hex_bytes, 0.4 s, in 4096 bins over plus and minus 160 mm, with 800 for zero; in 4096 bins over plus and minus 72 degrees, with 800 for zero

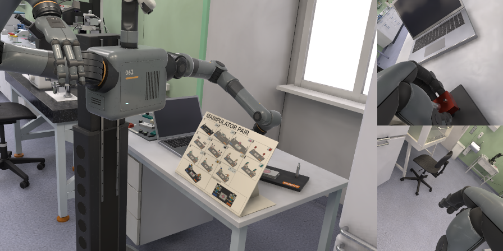R -277 183 890, 0 100 0, 63 0 -78, 96, tips 17 -13 122, 29 106 123, 6 107 125, -18 107 121. L 313 648 1643, 0 100 0, 84 -1 -55, 26, tips 17 -26 123, 26 -69 124, 6 -69 124, -14 -43 56. Base. Camera 715, 2 31 95, 100 -7 0

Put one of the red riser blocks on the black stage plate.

8008008008008008000008008008008008008008008008008008008007FE805957800800800E3D800800800800800800800800800800800800800800800
